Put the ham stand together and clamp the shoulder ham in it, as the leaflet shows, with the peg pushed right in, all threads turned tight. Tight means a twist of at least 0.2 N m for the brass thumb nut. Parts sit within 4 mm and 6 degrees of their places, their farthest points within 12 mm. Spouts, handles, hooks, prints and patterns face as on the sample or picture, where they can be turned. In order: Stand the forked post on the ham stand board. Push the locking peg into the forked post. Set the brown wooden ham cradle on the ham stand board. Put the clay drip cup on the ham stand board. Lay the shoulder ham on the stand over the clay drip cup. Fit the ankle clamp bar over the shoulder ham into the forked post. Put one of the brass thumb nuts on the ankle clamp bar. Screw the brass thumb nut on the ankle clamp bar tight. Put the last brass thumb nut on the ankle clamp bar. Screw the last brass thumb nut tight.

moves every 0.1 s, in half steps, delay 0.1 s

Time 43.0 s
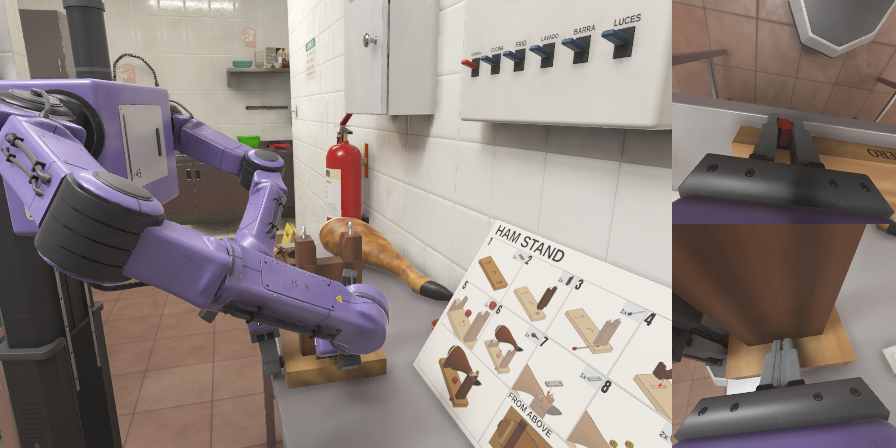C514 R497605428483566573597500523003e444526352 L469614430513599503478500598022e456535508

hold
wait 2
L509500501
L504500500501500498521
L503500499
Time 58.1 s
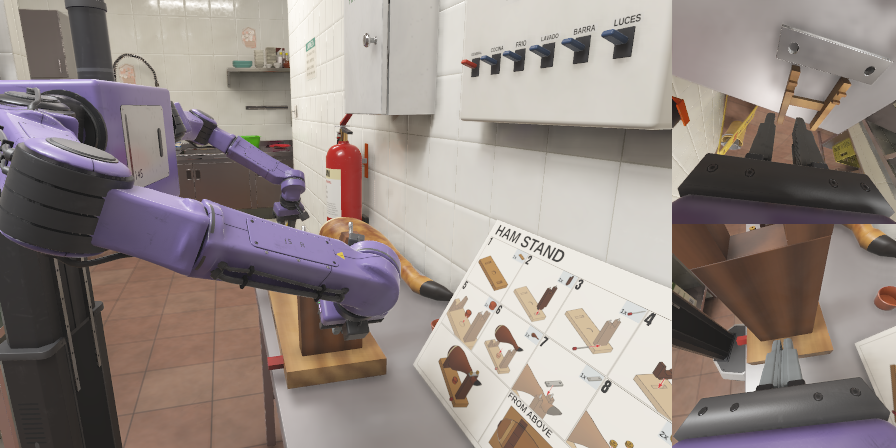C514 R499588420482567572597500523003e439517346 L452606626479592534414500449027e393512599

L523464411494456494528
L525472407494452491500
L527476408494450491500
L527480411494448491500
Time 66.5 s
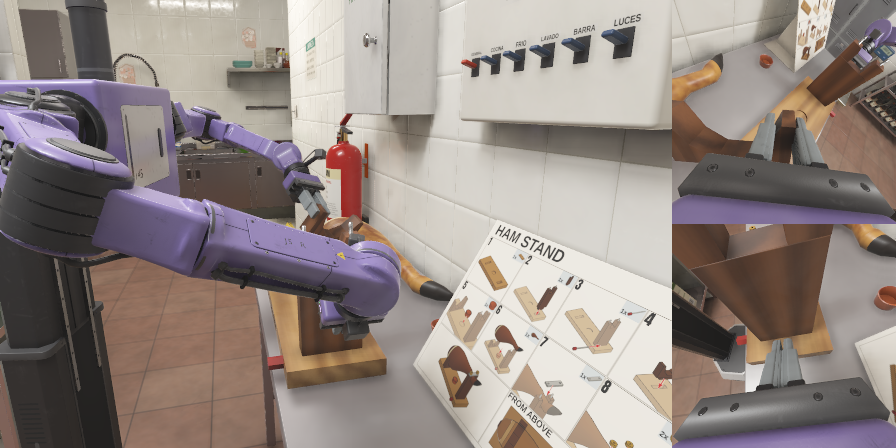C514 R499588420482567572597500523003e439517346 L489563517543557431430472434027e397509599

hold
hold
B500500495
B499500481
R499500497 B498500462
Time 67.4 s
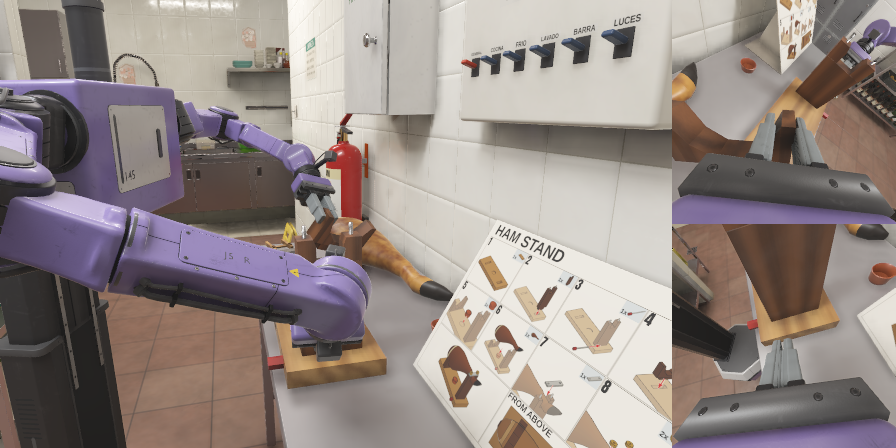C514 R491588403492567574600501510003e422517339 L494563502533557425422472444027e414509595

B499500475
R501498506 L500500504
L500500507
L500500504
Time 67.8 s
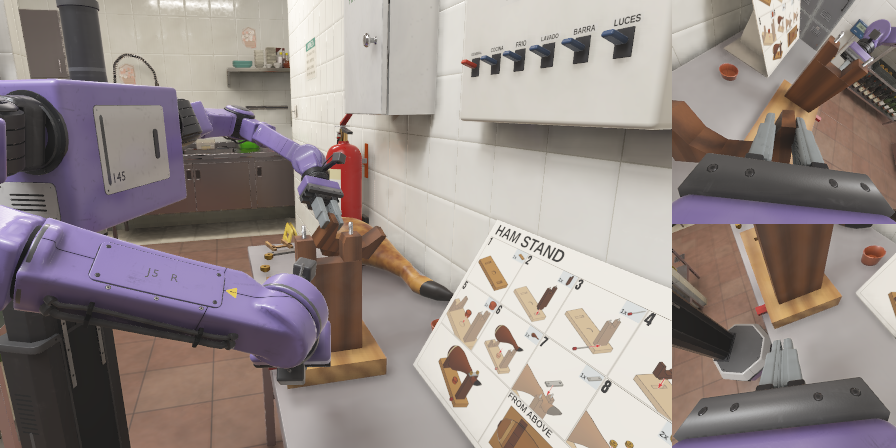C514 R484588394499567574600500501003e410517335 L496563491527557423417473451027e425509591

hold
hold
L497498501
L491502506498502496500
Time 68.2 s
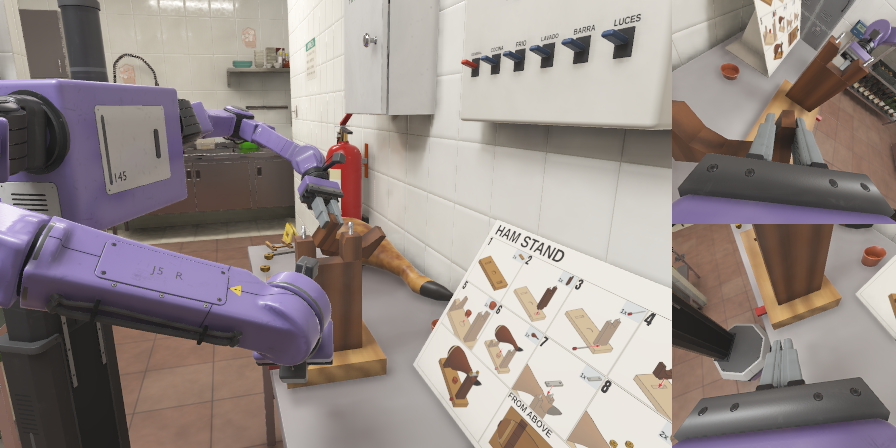C514 R485588394498567574600500502003e411517336 L496563492527557423417473451027e424509591

L483506513495504492500
L464514527492506486500
L446520541488510478500
L427526556483514471500
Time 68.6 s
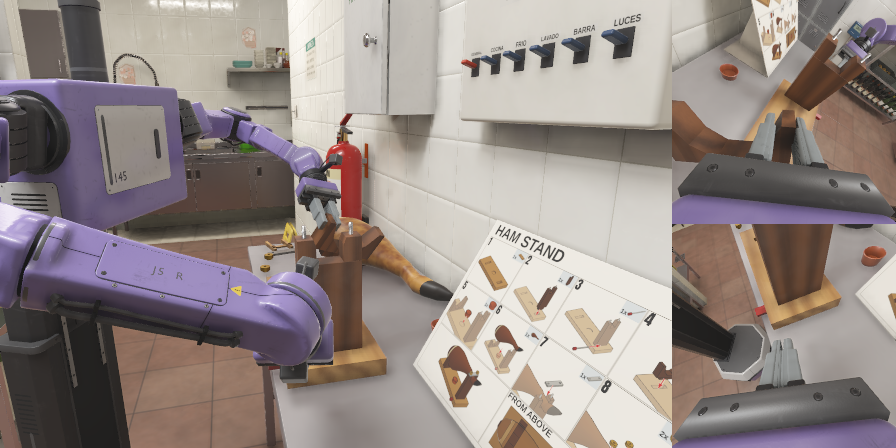C514 R485588394498567574600501502003e411517336 L494564493528555421416474453027e420510592

L415532565479516466500
L405534568477518465500
L403534569477520462500
L400534569475520461500e361560455
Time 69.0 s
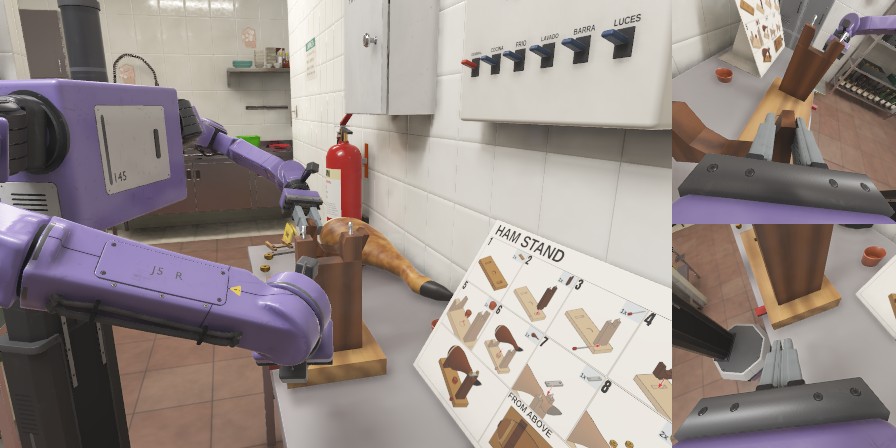C514 R485588394498567574600500502003e411517336 L482569503530542414409484461027e398520593

L401534568475520461500e379546452
L406532566478518463500e409530457
L418530559481516467500
L435522547485514474500
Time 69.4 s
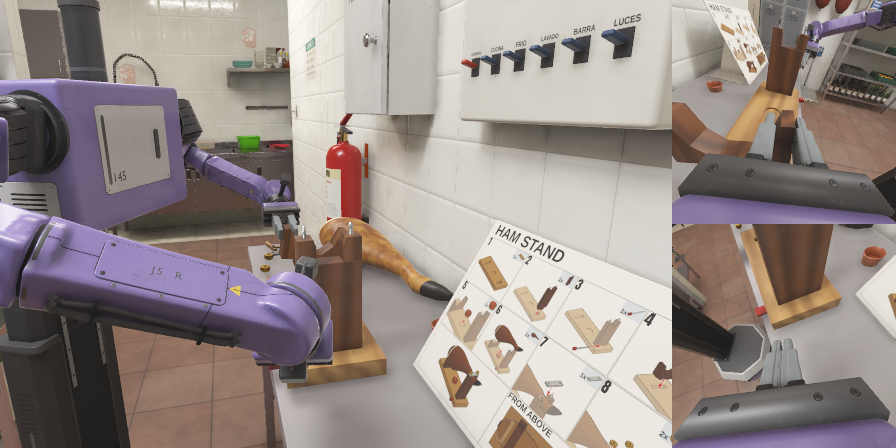C514 R485588394498567574600500502003e411517336 L467574514527524407404499472027e378528586

L454516532490510482500
L474510519
hold
L495502504499502497500
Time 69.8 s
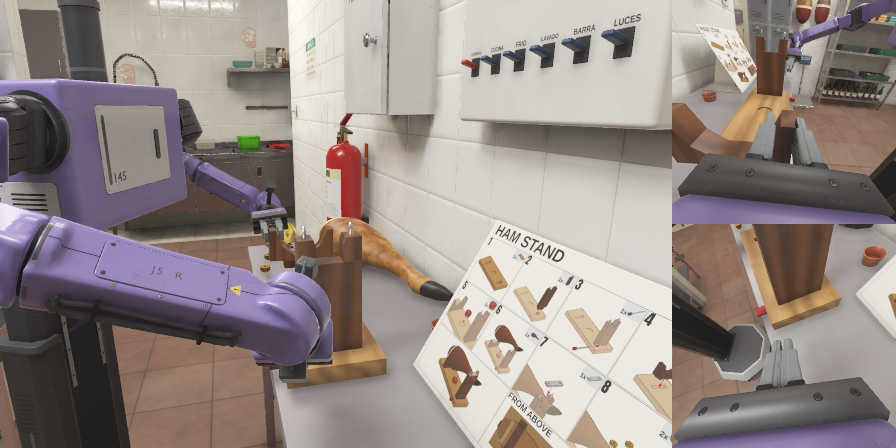C514 R485588394498567574600500502003e411517336 L458578520524514404403509477027e372530583

hold
hold
hold
L501500494
L503502483
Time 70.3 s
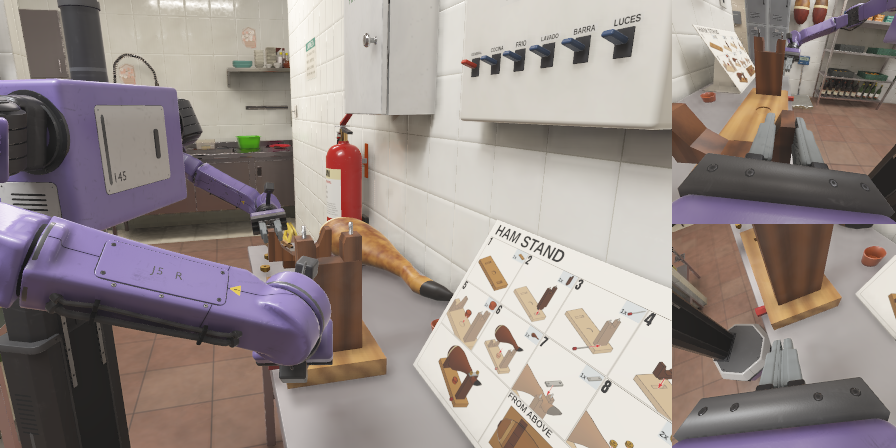C514 R485588394498567574600500502003e411517336 L458578521523514404403510478027e372530583

L507506467499500497500
L512512451
L513516437500500496500
L516522430500498496500
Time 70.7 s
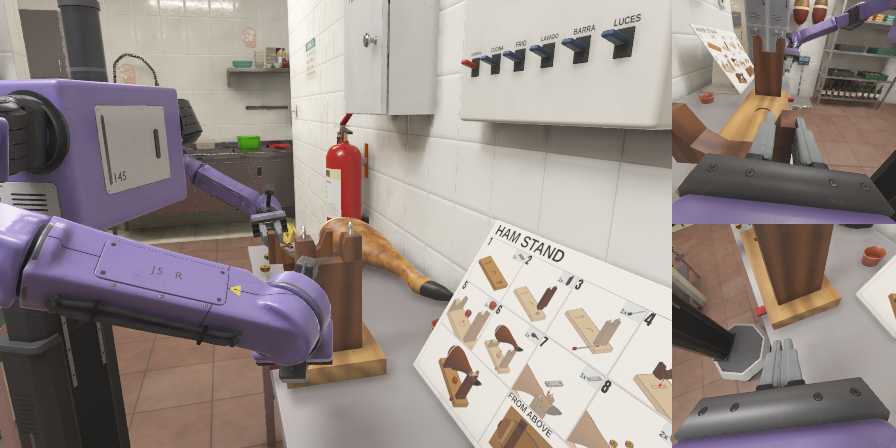C514 R485588394498567574600500502003e411517336 L459579517523513404403510478026e373532583

L514524436e526528500
L511526448e524526499
L507526467501500498500
L503526483
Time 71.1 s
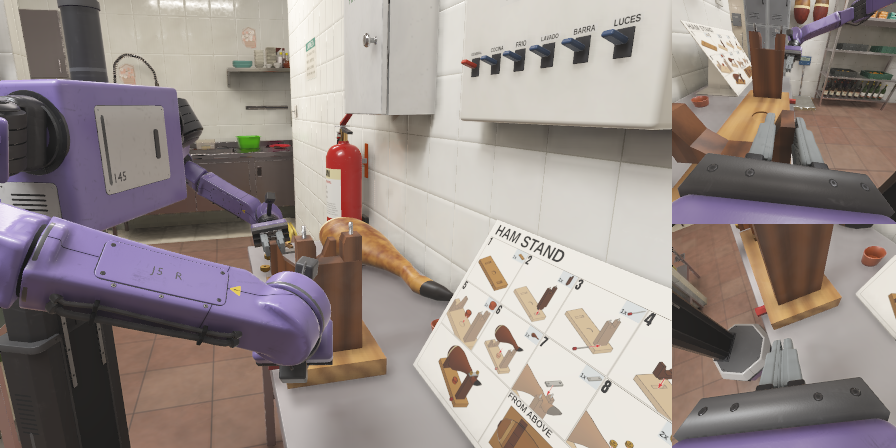C514 R485588394498567574600500502003e411517335 L461583507524513404403512477026e377536583

L501522494
L501516498
L500510500
hold
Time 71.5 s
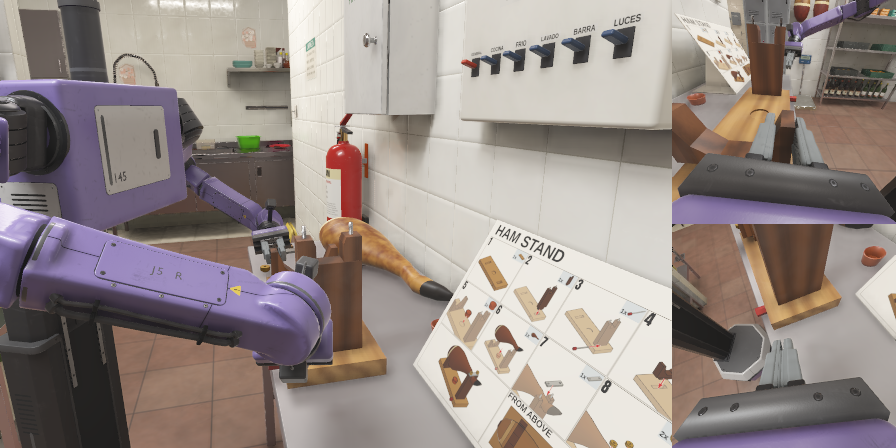C514 R485588394498567574600500502003e411517335 L462586505524513404403512477026e379539582

hold
hold
L500500500500500500529
L500498500
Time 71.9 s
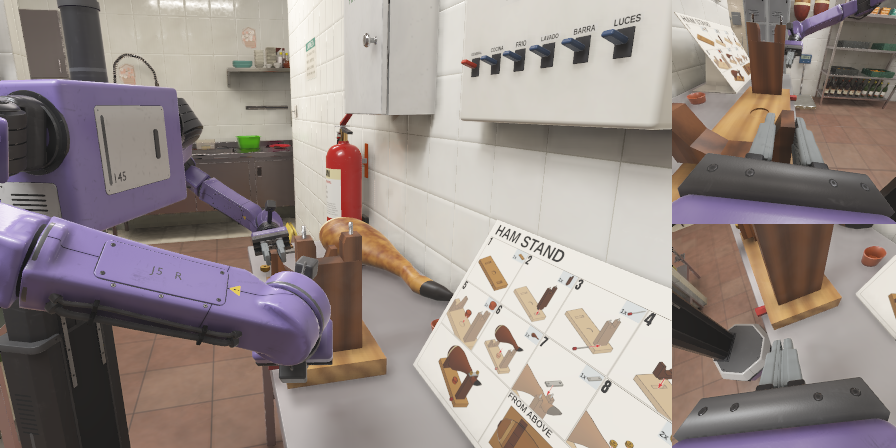C514 R485588394498567574600500502003e411517335 L461587505524513404403512477026e379539582

hold
hold
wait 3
L499496506
L496494514
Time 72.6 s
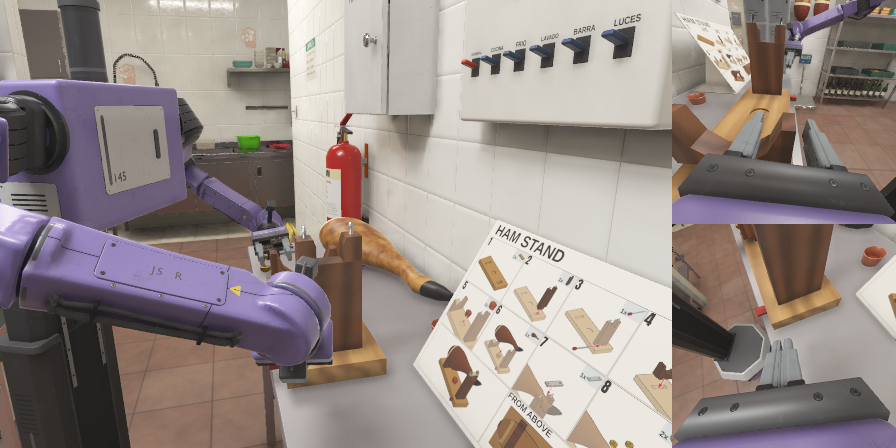C514 R485588394498567574600500502003e411517335 L461587505524513404403512477055e379539582

L492486528
L491480541
L494468551501502503500
L503458552505504508500
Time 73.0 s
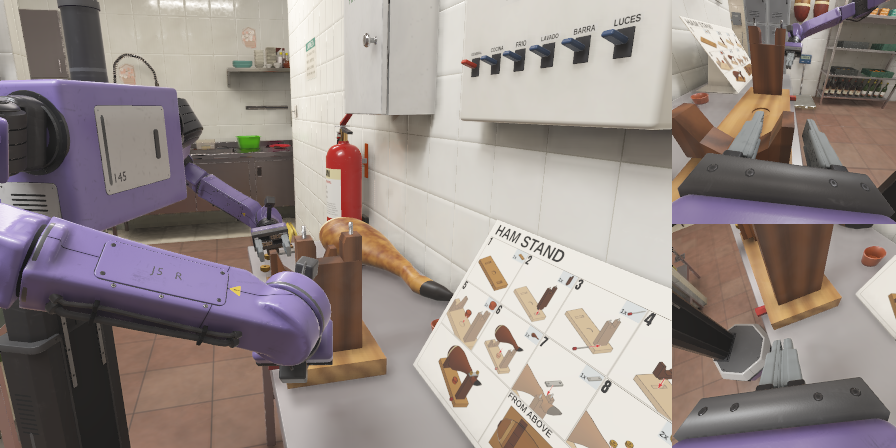C514 R485588394498567574600500502003e411517335 L460585509524514404403512477055e377537582

L518450542509508515500
L536450530515510521500
L552466518520512524500
L564486507527508524460e588456541
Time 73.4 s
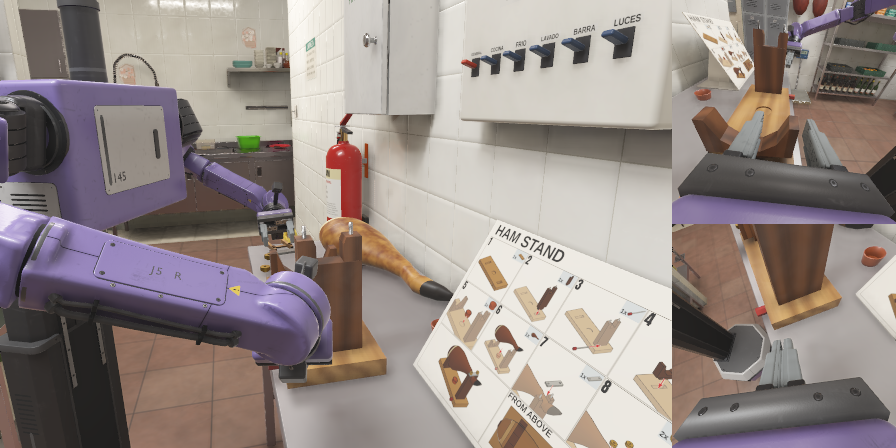C514 R485588394498567574600500502003e411517335 L463577516519521404402505482055e378531586

L567518495532504520460
L563544483537498516460
L553566472537492509500
L540574466533490504500
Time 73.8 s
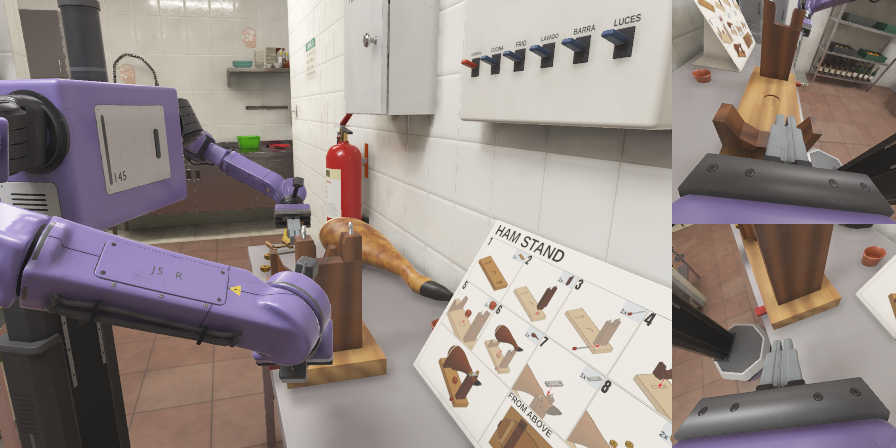C514 R485588394498567574600500502003e411517336 L474580515513539409401497484003e393524591

L527576468526488500500
L517570473520490498500
L508562484
L503554492
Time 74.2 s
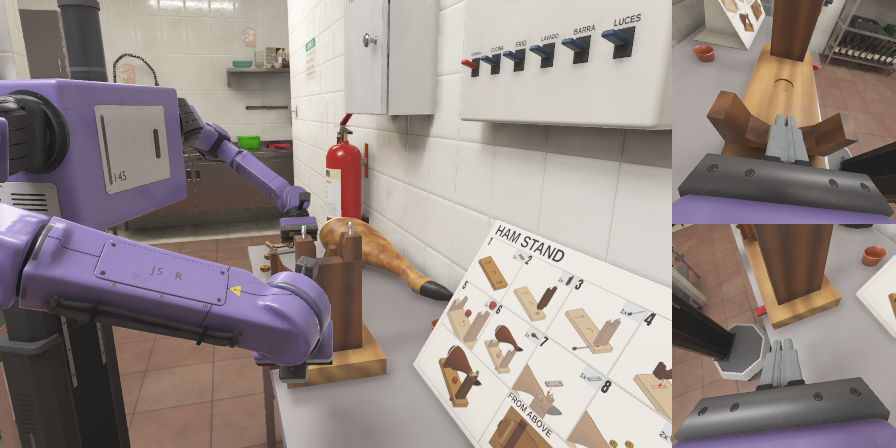C514 R485588394498567574600500502003e411517336 L478591510518551416402499479003e404522593

L501548498e530504497
L500544500
L500540500
L500536500
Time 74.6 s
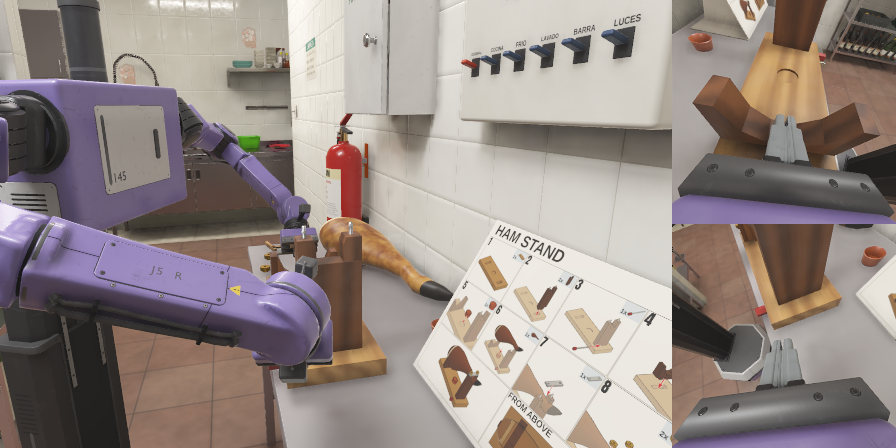C514 R485588394498567574600500502003e411517336 L478599509519552417402500478003e410522592

L500528500
L499522502
hold
hold
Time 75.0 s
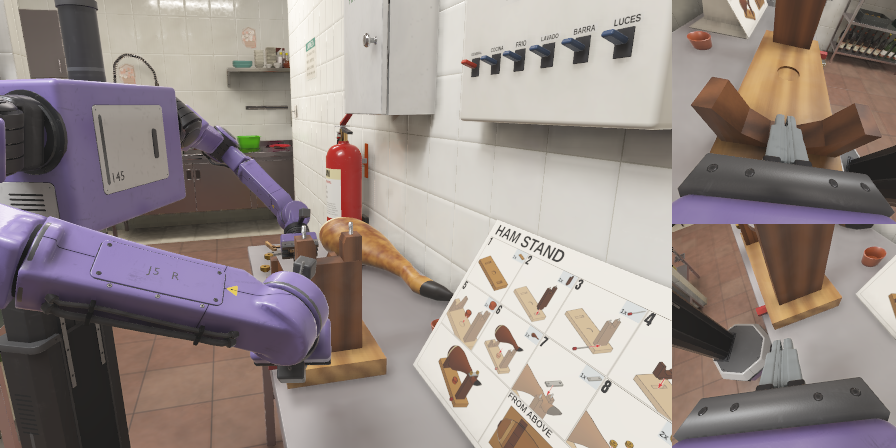C514 R484587394499567574600500502003e411517336 L478601508519551416402501478003e411525592

hold
hold
hold
hold
L497514505
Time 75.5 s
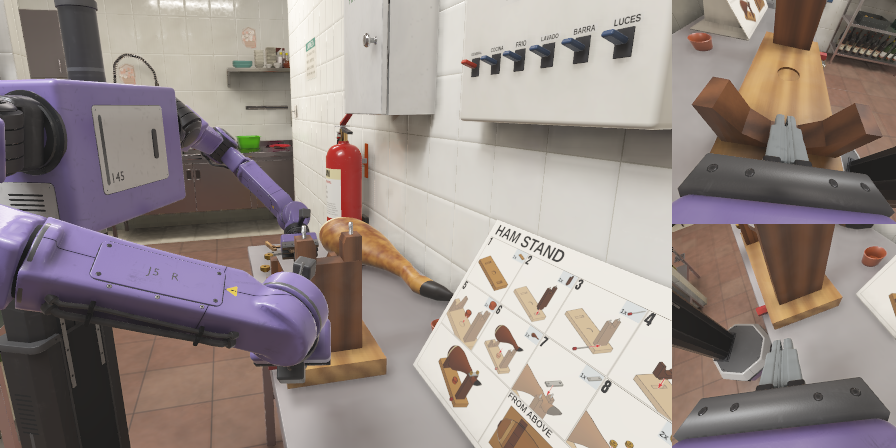C514 R484588394499567574600500502003e411517336 L479601508519550416402501478003e410526592

L497504508
L497482512
L497456517
L499424521
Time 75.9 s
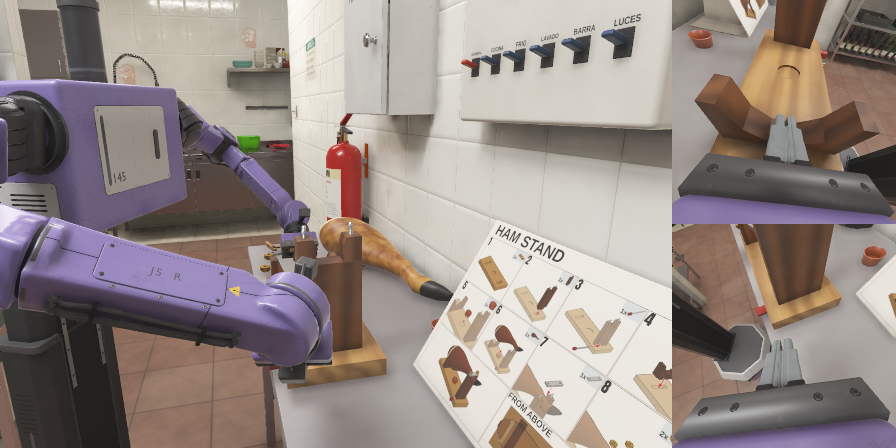C514 R485588394498567574600500502003e411518335 L478600510519552417403500478003e410524592

L503404525504498500500
L520396529508496503500
L543396525513492506500
L571402514517490511500
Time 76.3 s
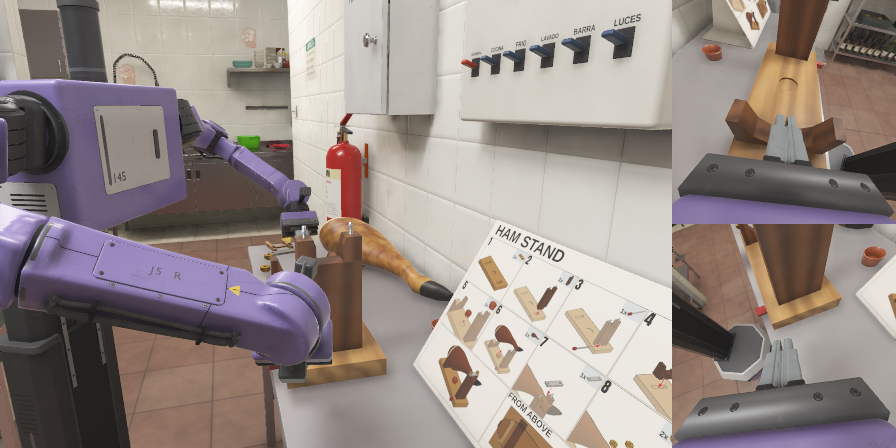C514 R484587394499567574600500502003e411517335 L480586514520554418403500476003e403520593

L593408499520486513540
L608418485523482512540
L616430473526478511540
L620448459526474511538
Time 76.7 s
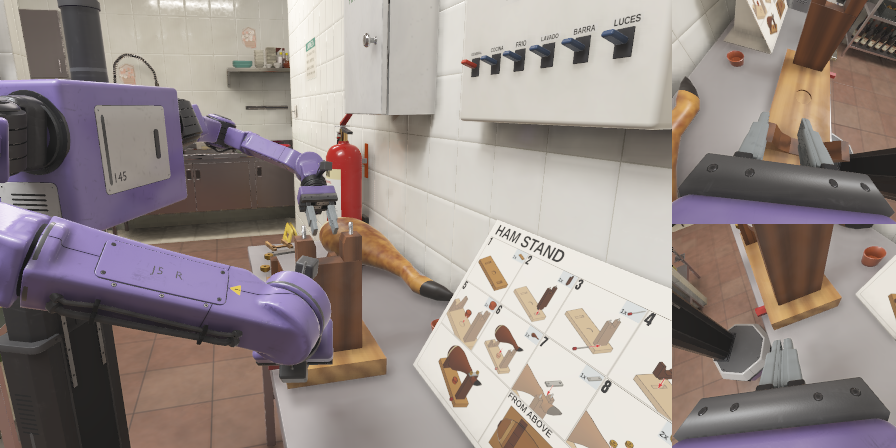C514 R485588394498567574600500502003e411517335 L494572514522564426405497469052e409515594

L620468448526472511500
L619492435526470511500
L614514427525470509500
L606534418522470507500e641452418
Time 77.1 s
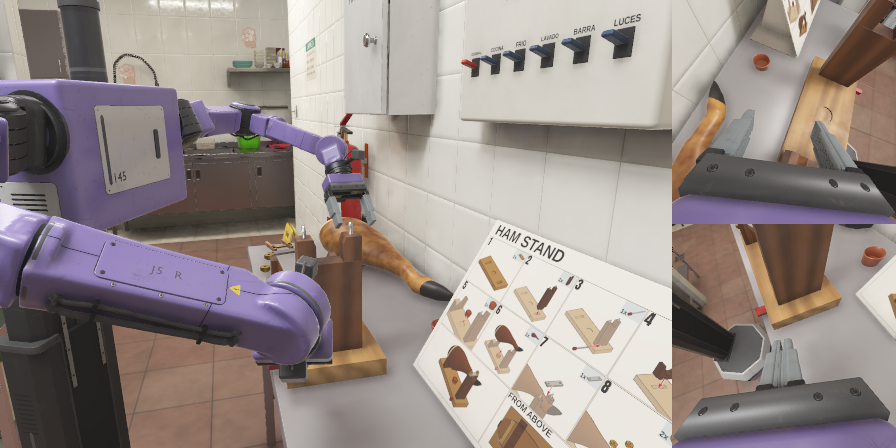C514 R485588394498567574600500502003e411517335 L512567506527576440411496455080e430506589

L597552412518468504500
L588564409517468503500
L582574407512468503500
L577580407511468502500
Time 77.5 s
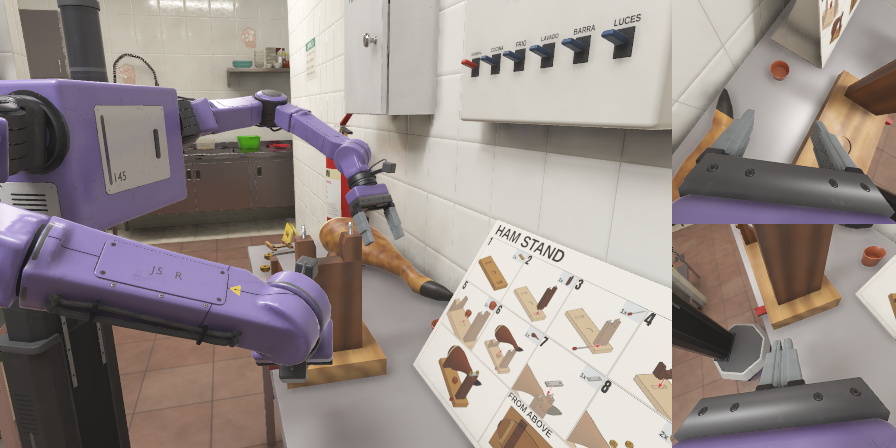C514 R485588394498567574600500502003e411517335 L528574492533582454420498441080e452499575

L575582407507466500500
L576582406506466499500
L575580407503464499500
L574570412501464498500
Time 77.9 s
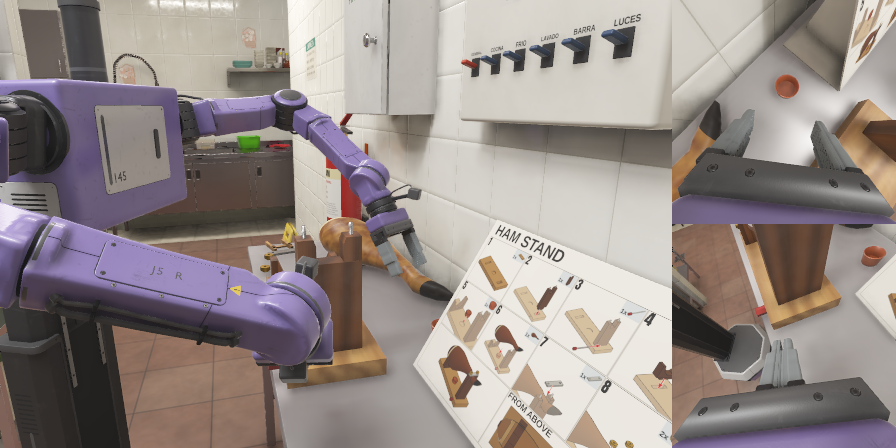C514 R485588394498567574600500502003e411517335 L540587477539584463431500427080e468500555

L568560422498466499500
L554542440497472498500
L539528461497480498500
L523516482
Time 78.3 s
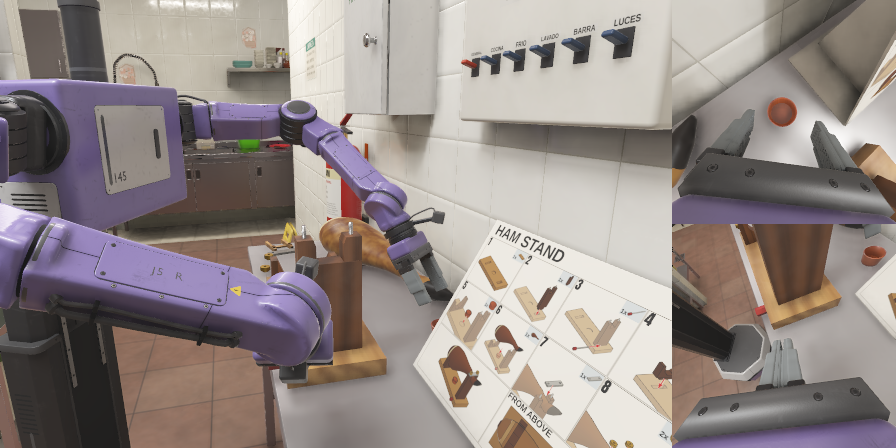C514 R485588394498567574600500502003e411517335 L550595464545584470445500417080e475507535

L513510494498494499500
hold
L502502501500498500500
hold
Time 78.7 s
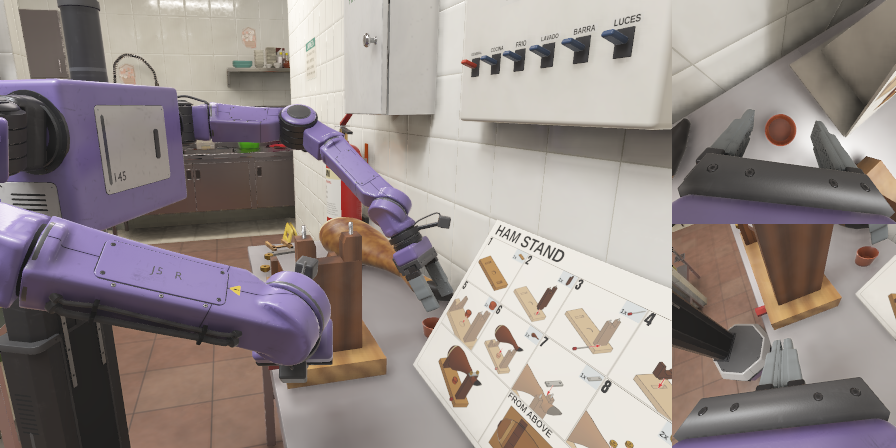C514 R485588394498567574600500502003e411517335 L552597463546584471448499415080e475510531

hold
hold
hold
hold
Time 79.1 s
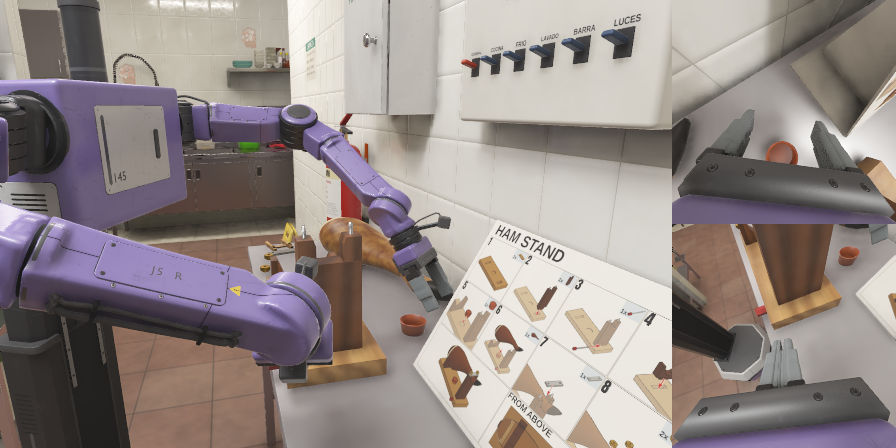C514 R485588394498567574600500502003e411517335 L552597463547584471448499414080e475510531

L493500503
L484500507
L468500513
L452502520
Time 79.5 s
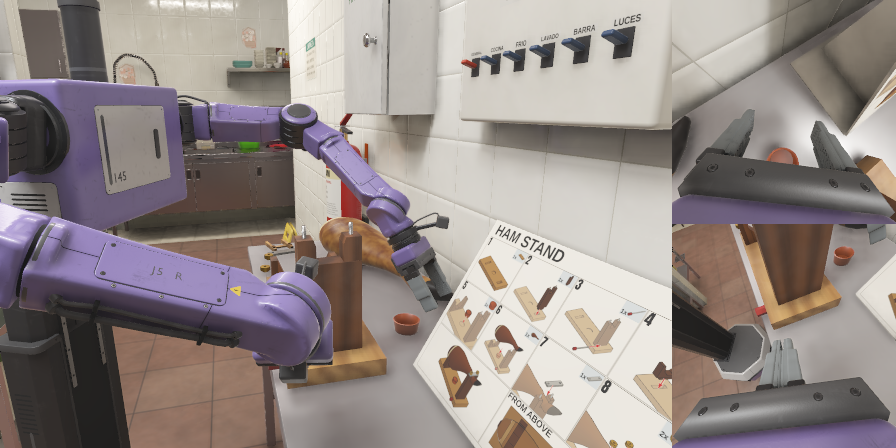C514 R485588394498567574600500502003e411517336 L551597463547584471448499414080e475509531

L443502523
L440502524
L450500520503498499500
L463502514
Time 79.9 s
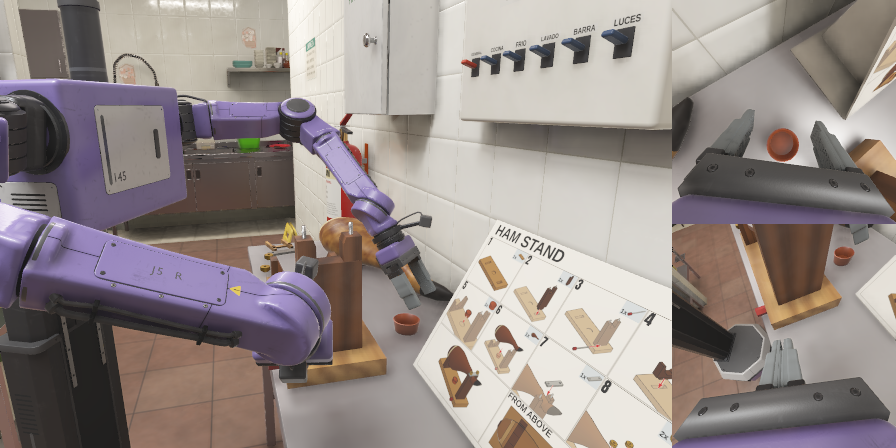C514 R485588394498567574600500502003e411517336 L543597467547584471448500414080e474506538

L479502508
L490502505
hold
hold
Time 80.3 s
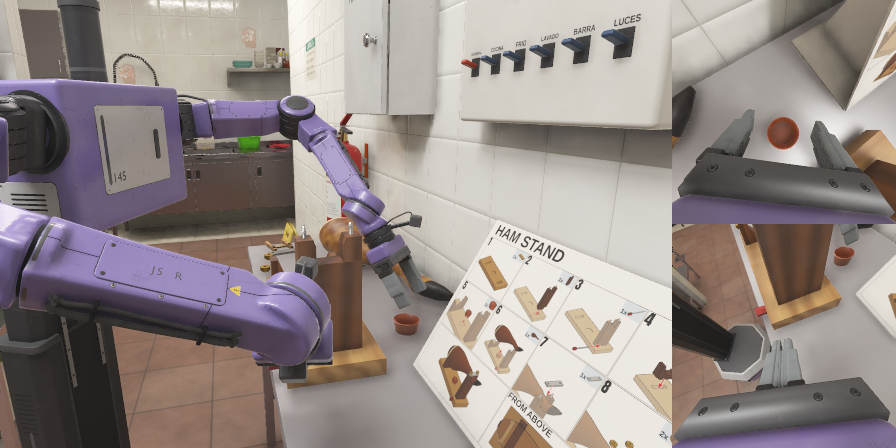C514 R485588394498567574600500502003e411517336 L539597468547584473449501414080e474505540

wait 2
L494498501
L488498504
L479498508499502502500
L473498509
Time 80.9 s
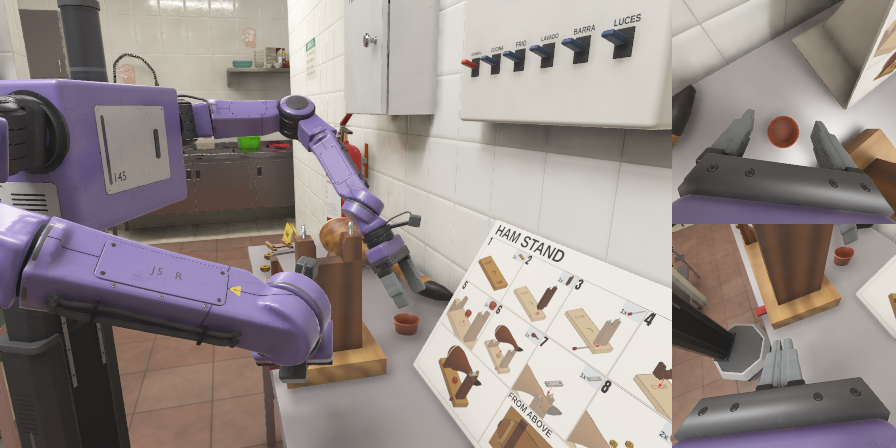C514 R485588394498567574600500502003e411517335 L538597468547584473449501414080e473504541

L473498509
L477498507
L485500505
hold
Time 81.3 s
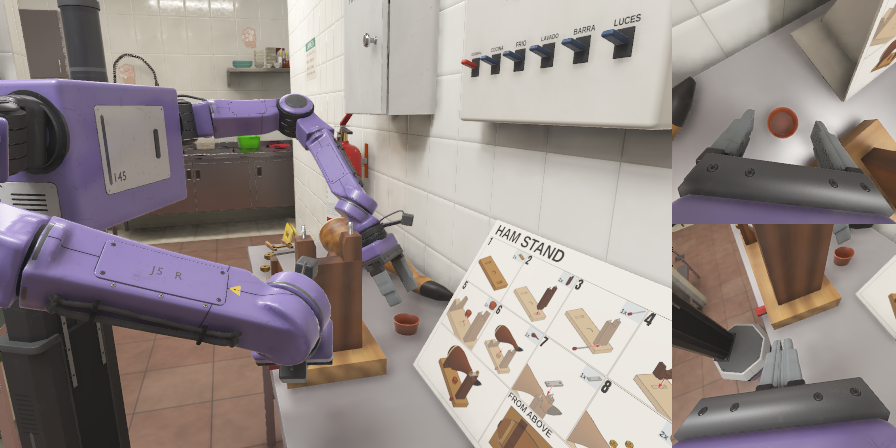C514 R485588394498567574600500502003e411517336 L534597470546584472448500414080e472503544

hold
hold
L500504500498500499500
L501510498
L504522498
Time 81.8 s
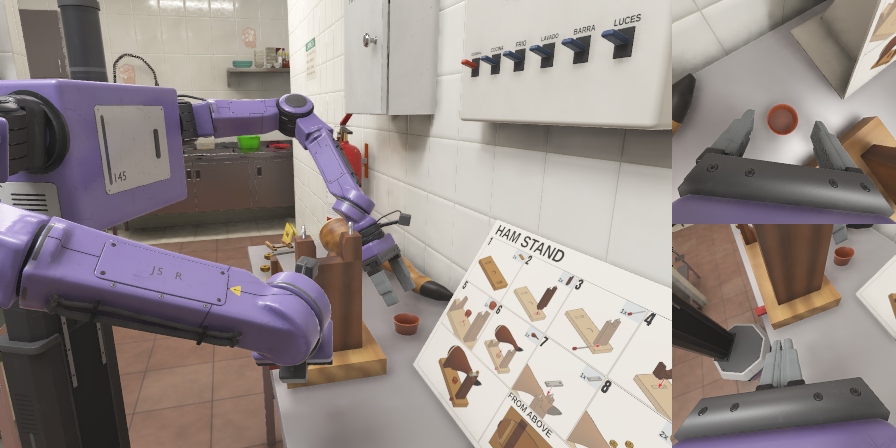C514 R485588394498567574600500502003e411517336 L533597470546584472448500414080e472503545

L508534495
L509548494
L511558493
L511558493
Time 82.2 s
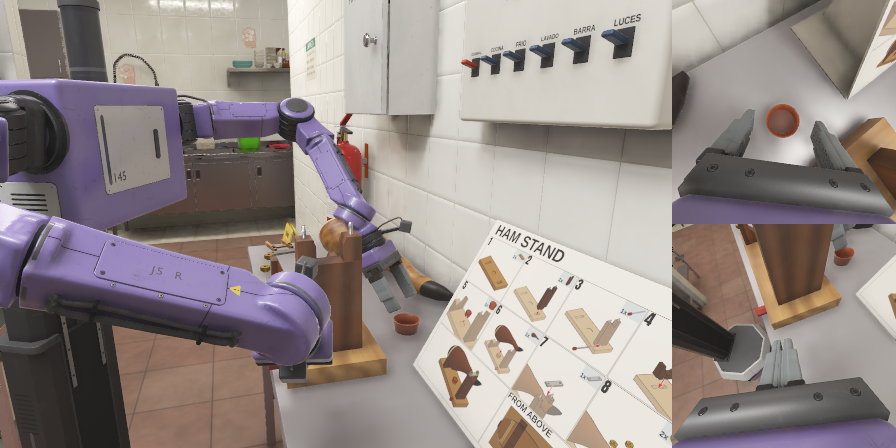C514 R485588394498567574600500502003e411517335 L534601470547584472448500414080e473507543

L510552495
L508538495
L504526498
L501514498
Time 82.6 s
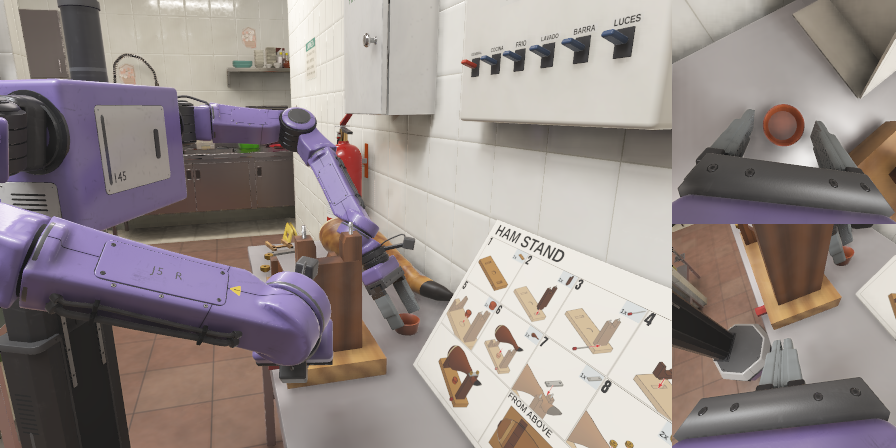C514 R485588394498567574600500502003e411517335 L536610469547584471448500414080e474512539

hold
hold
hold
L500500500500500500474
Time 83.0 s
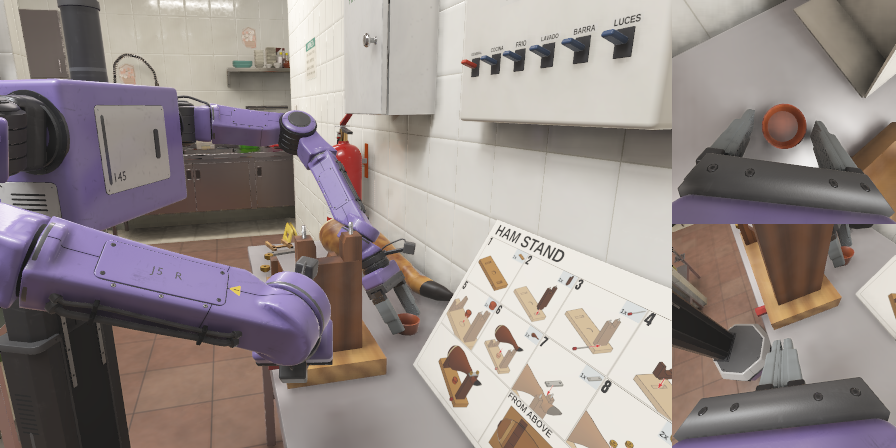C514 R485588394498567574600500502003e411517335 L536612468547584471448500414080e474514538

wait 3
L500500500500500500497
hold
hold
L500494500
L500484500
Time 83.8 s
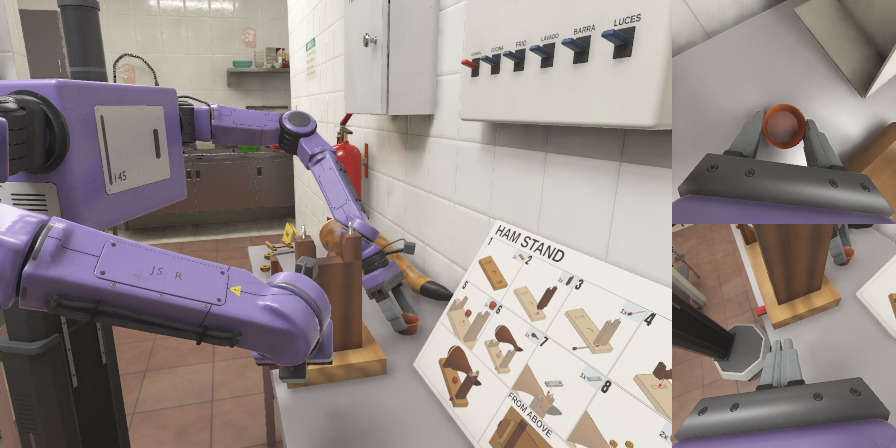C514 R485588394498567574600500502003e411517336 L536612468547584471448500414055e474514538

L496468500
L488452497
L469440497501498503500
L448432496
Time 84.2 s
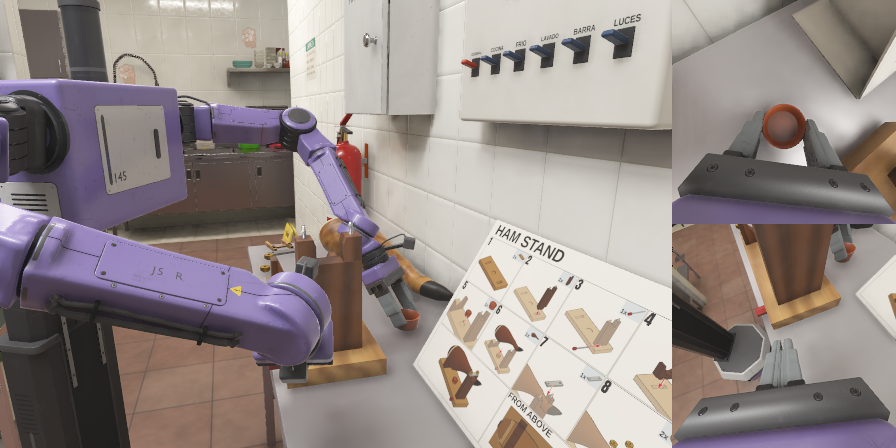C514 R485588394498567574600501502003e411517336 L536609468547584471448500414055e474511540

L420436499500498504500
L397442502
L380454510
L373466515499500502500
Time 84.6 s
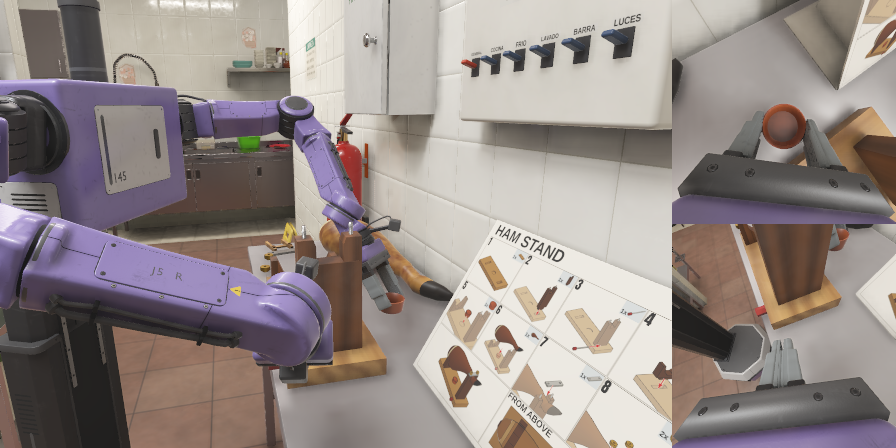C514 R485588394498567574600501502003e411517336 L528600468546584472449499414055e472504546

L369478517
L367488516500500500500
L376496510501502498500
L389502504
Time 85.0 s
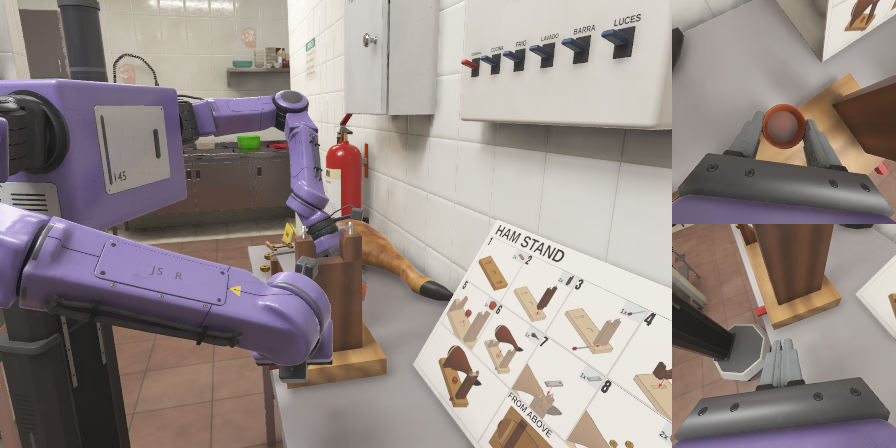C514 R485588394498567574600500502003e411517336 L505594471545584472449498414055e468501555

L414504498501500498500
L440506498501500498500
L466504498
hold
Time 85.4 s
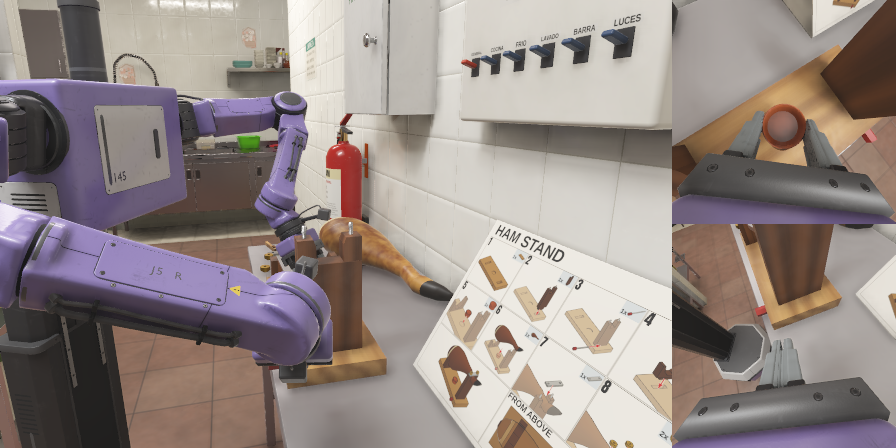C514 R485588394498567574600500502003e411517336 L490594471546584472449500414055e467502556

hold
hold
hold
L497504501
L496510500
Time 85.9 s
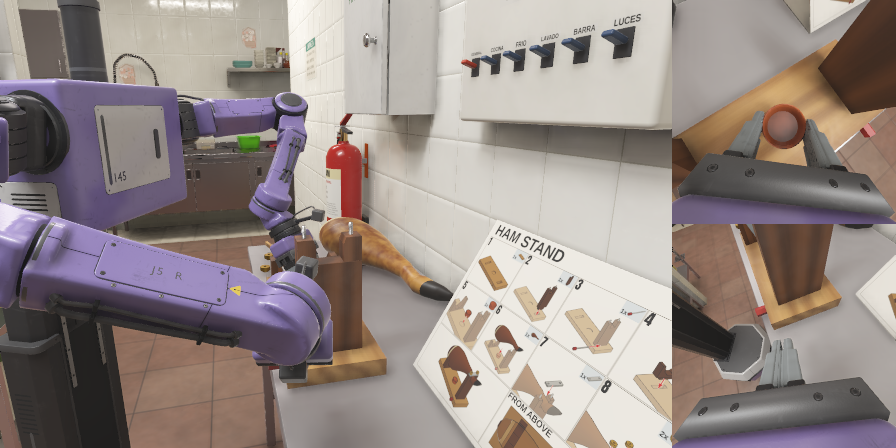C514 R485588394498567574600500502003e411517335 L488595471547584472449500414055e467502556

L492520502502500501500
L492530502
L491538504
L492542502501500503500
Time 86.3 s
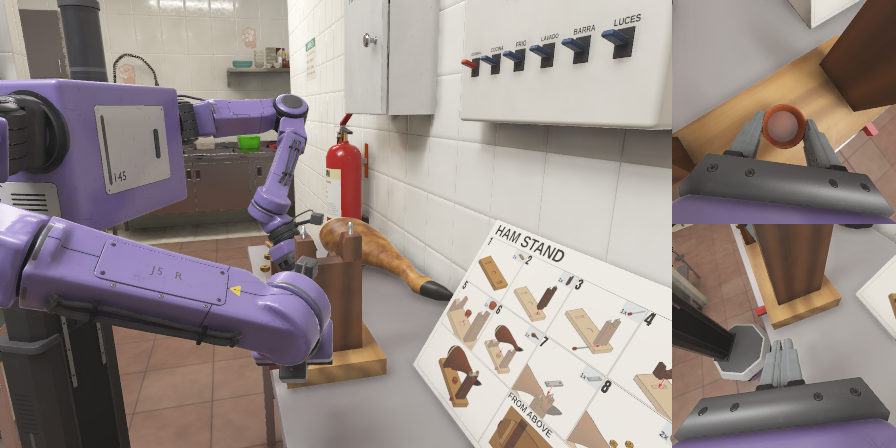C514 R485588394498567574600500502003e411517335 L487597471546584472449500414055e468504555

L492538502
L496530502
L497520501
L500514500
